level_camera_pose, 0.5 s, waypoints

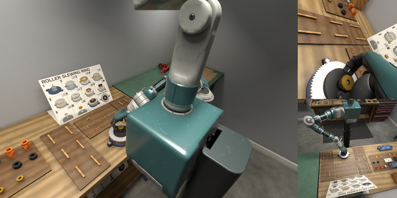R -90 665 641, -1 100 0, -100 -1 -9, 44, tips 15 17 124, 24 76 125, 7 76 125, -10 41 66, -21 39 60. Base. Camera 757, 6 57 82, 99 -11 0
R478666410499600500400499491044t500500500i500500500m500500500r500500500l500500500 B500500500

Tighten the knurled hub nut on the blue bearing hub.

R477666411499600499421499439044
